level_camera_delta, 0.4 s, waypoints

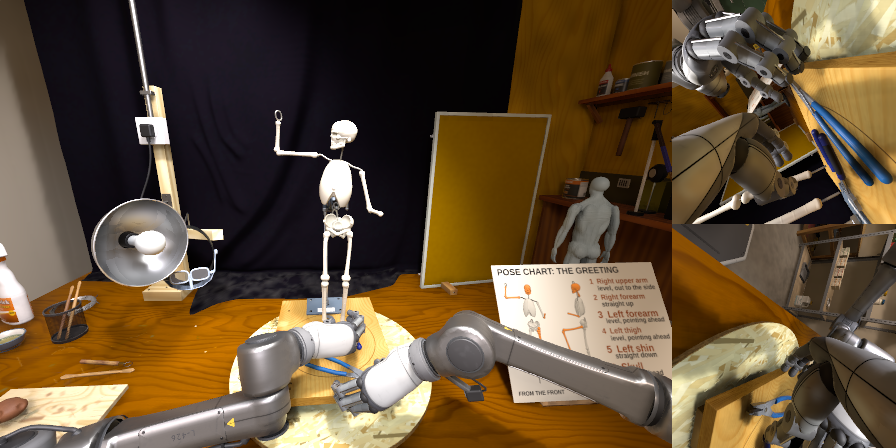R 55 448 442, -34 57 75, -79 26 -56, 79, tips 11 3 134, 25 99 135, 7 99 135, -11 99 131. L 10 392 549, 10 20 97, -99 -4 11, 24, tips 15 -31 134, 25 -71 136, 6 -71 136, -11 -72 131. Base. Head 0 15. Camera 541, 0 26 96, 100 0 0

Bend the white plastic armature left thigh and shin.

R498503502501500500499t500501500i500500500m500500500r500501500 L503501503500500500501t500500501i500500500m500500500 B500500500
